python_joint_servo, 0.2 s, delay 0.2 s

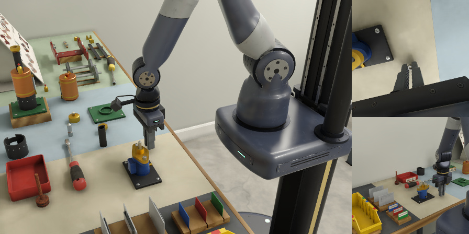R joints 16 39 115 0 27 -19, 373 -89 883, -1 0 -100, 5 -100 0, 9. Torso joints 563. Base. Camera 667 758 1519, -35 -78 -52, -91 40 0
arm.servo_j([0.278, 0.672, 2.007, -0.001, 0.469, -0.329])
arm.gripper.move(0.009)
torso.move(0.563)
base.move(0.000, 0.000, 0.000)

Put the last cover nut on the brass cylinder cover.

arm.servo_j([0.281, 0.517, 2.000, 0.008, 0.629, -0.939])
arm.gripper.move(0.000)
